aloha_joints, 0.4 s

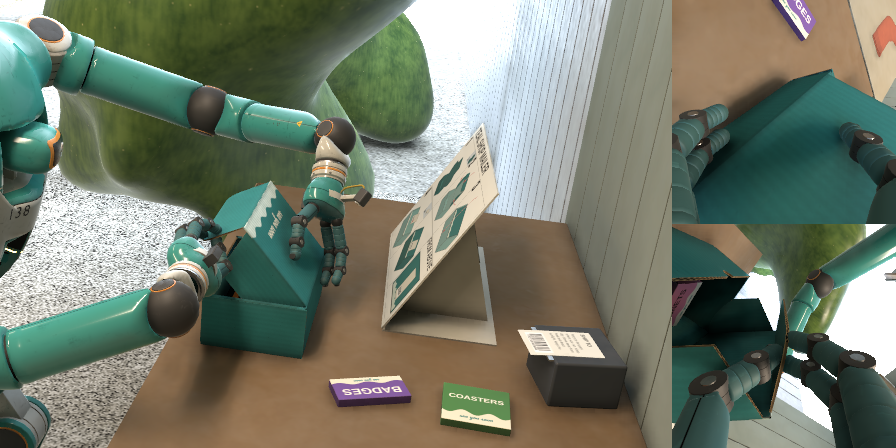R joints 39 36 -6 95 123 -72 -114, 470 -90 173, -2 100 2, -69 -3 73, 0, tips 0 -9 145, 12 9 147, -12 3 146. L joints 82 36 -45 62 -80 72 -87, 619 12 106, 1 -69 -72, -48 -63 61, 95, tips 0 57 145, 12 -55 147, -12 -55 147. Torso joints 439. Base. Camera 752 -1354 728, -7 93 -37, 99 12 10
[1.437, 0.631, -0.788, 1.078, -1.388, 1.250, -1.517, 0.75, 0.000, 0.057, 0.145, 0.012, -0.055, 0.147, -0.012, -0.055, 0.147, 0.676, 0.631, -0.106, 1.660, 2.152, -1.263, -1.982, 0.00, 0.000, -0.009, 0.145, 0.012, 0.009, 0.147, -0.012, 0.003, 0.146, 0.439, 0.000, 0.000, 0.000]

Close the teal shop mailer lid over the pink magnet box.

[1.435, 0.629, -0.790, 1.077, -1.390, 1.251, -1.522, 0.75, 0.000, 0.056, 0.145, 0.012, -0.054, 0.147, -0.012, -0.056, 0.147, 0.696, 0.772, -0.202, 1.727, 2.277, -1.138, -1.327, 0.07, 0.000, -0.015, 0.145, 0.012, 0.016, 0.147, -0.012, 0.012, 0.146, 0.440, 0.000, 0.000, 0.000]
